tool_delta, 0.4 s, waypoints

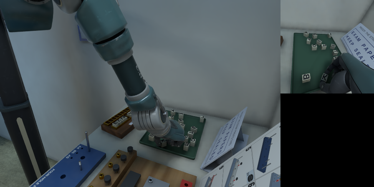R 74 414 501, -16 94 30, 89 0 45, 11, tips 16 28 125, 15 64 126, 6 43 74, -10 40 66, -21 39 59. Base. Camera 439, -1 41 91, 100 2 0

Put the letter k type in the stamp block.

R500501502500500500489t500506499i501492498m500500500r500500499l500500500 B500500500
